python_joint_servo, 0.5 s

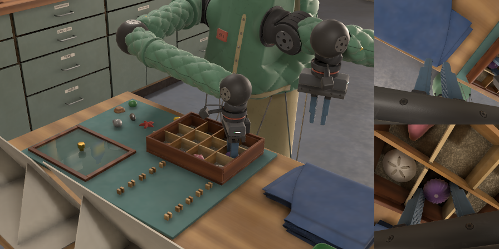R joints 94 -16 -92 74 -87 88 -53, 631 447 40, 0 0 -100, -61 -79 0, 42. L joints -13 94 33 105 99 -108 -140, 582 681 231, 0 0 -100, 38 -92 0, 16. Torso joints 469. Base. Camera 1596 1264 822, -61 -63 -48, -72 69 0
right.servo_j([1.633, -0.277, -1.604, 1.283, -1.511, 1.534, -0.921])
right.gripper.move(0.042)
left.servo_j([-0.225, 1.632, 0.580, 1.831, 1.720, -1.888, -2.439])
left.gripper.move(0.016)
torso.move(0.469)
base.move(0.000, 0.000, 0.000)

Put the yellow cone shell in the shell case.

right.servo_j([1.633, -0.277, -1.604, 1.283, -1.510, 1.535, -0.922])
right.gripper.move(0.057)
